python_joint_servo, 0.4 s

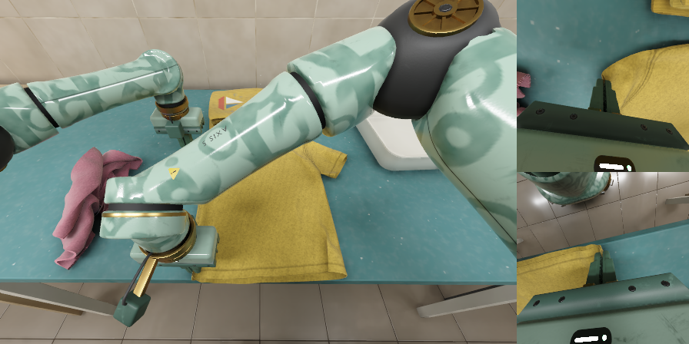R joints 126 -15 -109 103 -98 75 91, 342 120 20, 1 0 -100, 1 100 0, 2. L joints 105 29 -92 72 122 -105 75, 645 194 33, 1 0 -100, -1 -100 0, 2. Torso joints 169. Base. Head 0 49. Camera 225 0 417, 66 0 -75, 0 -100 0
right.servo_j([2.192, -0.258, -1.901, 1.792, -1.707, 1.310, 1.590])
right.gripper.move(0.002)
left.servo_j([1.840, 0.509, -1.598, 1.255, 2.129, -1.828, 1.314])
left.gripper.move(0.002)
torso.move(0.169)
base.move(0.000, 0.000, 0.000)
head.move(-0.001, 0.851)

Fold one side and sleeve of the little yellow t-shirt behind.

right.servo_j([2.207, -0.220, -1.880, 1.832, -1.702, 1.309, 1.594])
right.gripper.move(0.000)
left.servo_j([1.898, 0.473, -1.606, 1.259, 2.182, -1.882, 1.378])
left.gripper.move(0.001)
head.move(-0.002, 0.851)
